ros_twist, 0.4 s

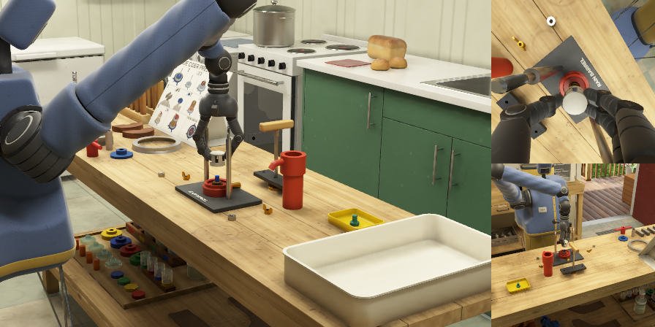R 629 -39 137, -1 -1 -100, -79 61 0, 34, tips 0 -28 176, 15 27 178, -15 30 178. Camera -332 -1966 742, 46 84 -28, 88 -48 0

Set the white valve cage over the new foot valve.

twist: {linear: {x: 0.000, y: 0.001, z: -0.047}, angular: {x: 0.00, y: 0.00, z: 0.00}}
gripper: {position: 0.019}
thumb: {thumb_x: 0.000, thumb_y: 0.000, thumb_z: 0.000}
index: {index_x: 0.000, index_y: 0.000, index_z: 0.000}
middle: {middle_x: 0.000, middle_y: 0.000, middle_z: 0.000}
